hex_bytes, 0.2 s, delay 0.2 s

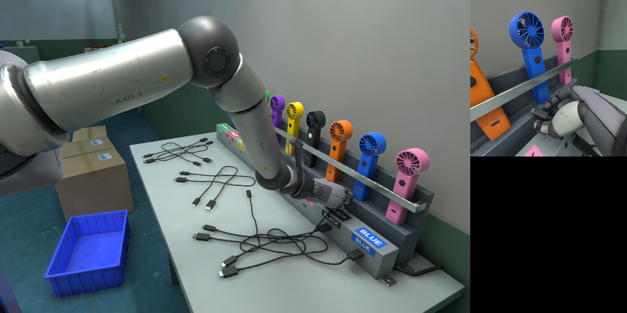R 252 373 578, 54 55 64, 77 0 -64, 16, tips 12 20 104, 13 60 106, 5 36 62, -8 33 56. Base. Camera 1269, 0 43 90, 100 -1 0

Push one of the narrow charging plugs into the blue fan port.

800800800800800800D137F680E7F68067E77FF800800800800800800800800800
